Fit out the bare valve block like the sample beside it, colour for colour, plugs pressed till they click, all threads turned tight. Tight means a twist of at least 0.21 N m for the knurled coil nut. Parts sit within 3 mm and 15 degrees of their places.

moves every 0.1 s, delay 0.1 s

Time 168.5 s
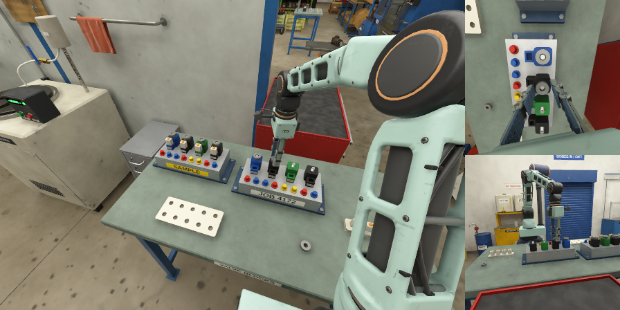C543 R540623379501600500492500600041e551518300 E517544

R500500500500446501500
R500501500500447500500
R500500500500457500500
R500500500500473501485
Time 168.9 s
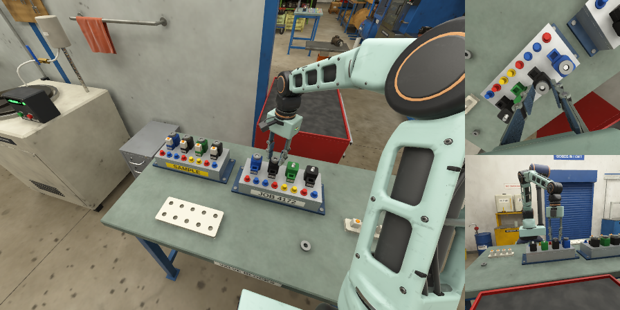C543 R540623379500600500422500563041e557520300 E517544

R500500500500486501500
hold
hold
R500500500500502500500
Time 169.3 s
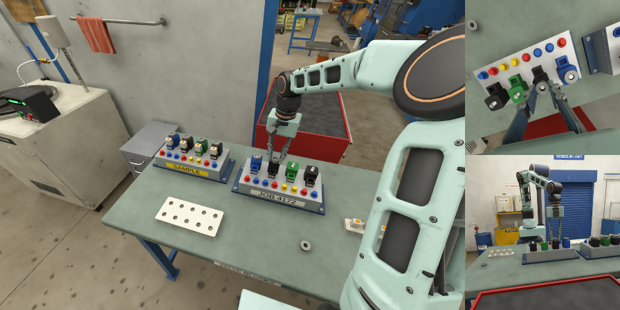C543 R540623379500600500409500540029e559520300 E517544

R500500500500519500500
R500500500500540499496
R500500500500551499500
R500500500500554499500
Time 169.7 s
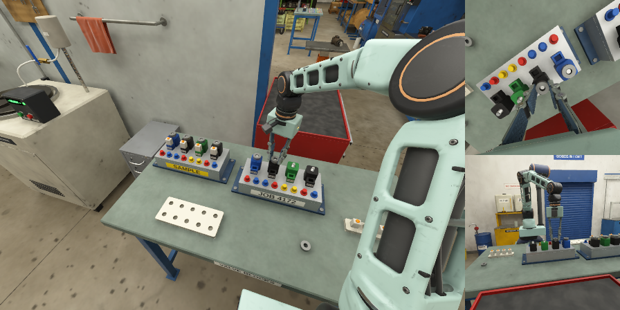C543 R540623379500600501424500565029e557519300 E517544

R500500500500554499500
R500500500500554499500
R500500500500554499500
R499500500500555499500
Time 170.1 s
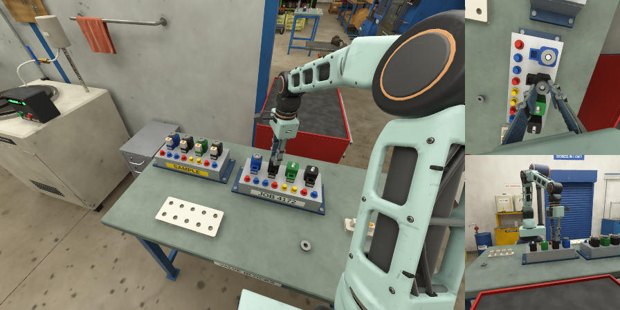C543 R540623379500600501496499600029e551518300 E517544

R499499501500554500500
R500499501500554500500
R500499501500555500500
R499499501500554499500
